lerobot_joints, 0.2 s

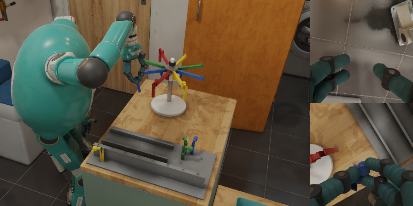R joints 127 96 -77 133 -64 102 36, 311 -288 1158, 17 -16 -97, -87 -49 -8, 2, tips 0 -10 144, 12 13 147, -12 5 145. L joints 17 39 -89 57 -148 18 -48, 66 331 372, -7 -6 -100, -36 -93 9, 30, tips 0 24 146, 12 -23 147, -12 -23 147. Torso joints 470. Base. Camera 132 -1375 1829, 19 79 -58, 98 -20 5
{"right_j1.pos": 127.2, "right_j2.pos": 95.9, "right_j3.pos": -76.6, "right_j4.pos": 133.2, "right_j5.pos": -63.5, "right_j6.pos": 102.2, "right_j7.pos": 36.1, "right_grip.pos": 1, "right_thumb_x.pos": 0.0, "right_thumb_y.pos": -10.1, "right_thumb_z.pos": 144.1, "right_index_x.pos": 11.5, "right_index_y.pos": 12.6, "right_index_z.pos": 146.8, "right_middle_x.pos": -11.5, "right_middle_y.pos": 4.9, "right_middle_z.pos": 145.0, "left_j1.pos": 17.2, "left_j2.pos": 38.6, "left_j3.pos": -89.0, "left_j4.pos": 57.3, "left_j5.pos": -147.7, "left_j6.pos": 17.7, "left_j7.pos": -47.6, "left_grip.pos": 24, "left_thumb_x.pos": 0.0, "left_thumb_y.pos": 24.0, "left_thumb_z.pos": 145.8, "left_index_x.pos": 11.5, "left_index_y.pos": -22.7, "left_index_z.pos": 146.7, "left_middle_x.pos": -11.5, "left_middle_y.pos": -22.7, "left_middle_z.pos": 146.7, "t1.pos": 469.6, "forward.pos": 0.0, "left.pos": 0.0, "turn_left.pos": 0.0}

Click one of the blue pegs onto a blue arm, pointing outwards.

{"right_j1.pos": 125.7, "right_j2.pos": 91.1, "right_j3.pos": -72.6, "right_j4.pos": 132.9, "right_j5.pos": -63.5, "right_j6.pos": 100.0, "right_j7.pos": 16.1, "right_grip.pos": 0, "right_thumb_x.pos": 0.0, "right_thumb_y.pos": 18.0, "right_thumb_z.pos": 127.0, "right_index_x.pos": 11.5, "right_index_y.pos": -16.3, "right_index_z.pos": 130.9, "right_middle_x.pos": -11.5, "right_middle_y.pos": -14.5, "right_middle_z.pos": 133.6, "left_j1.pos": 17.1, "left_j2.pos": 38.7, "left_j3.pos": -88.9, "left_j4.pos": 57.4, "left_j5.pos": -147.8, "left_j6.pos": 17.7, "left_j7.pos": -47.6, "left_grip.pos": 24, "left_thumb_x.pos": 0.0, "left_thumb_y.pos": 24.0, "left_thumb_z.pos": 145.8, "left_index_x.pos": 11.5, "left_index_y.pos": -22.6, "left_index_z.pos": 147.0, "left_middle_x.pos": -11.5, "left_middle_y.pos": -22.6, "left_middle_z.pos": 147.0, "t1.pos": 469.6, "forward.pos": 0.0, "left.pos": 0.0, "turn_left.pos": 0.0}
